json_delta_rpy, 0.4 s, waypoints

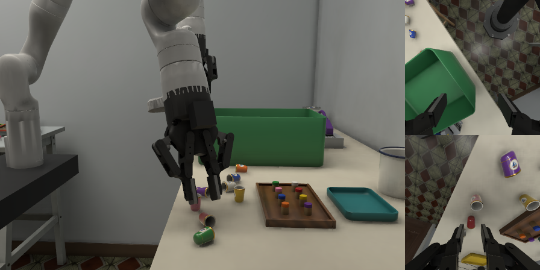R 624 -169 55, 20 -33 -92, 87 50 0, 31. L 572 264 167, 2 -8 -100, -83 55 -6, 85. Camera 654 -690 232, -6 98 -19, 100 6 0

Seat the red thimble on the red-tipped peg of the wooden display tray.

{"right": {"position": {"x": -1.3, "y": -2.8, "z": -21.9}, "rotation": {"roll": -0.5, "pitch": 0.0, "yaw": -0.5}}, "left": {"position": {"x": 0.1, "y": -0.1, "z": 0.0}}}
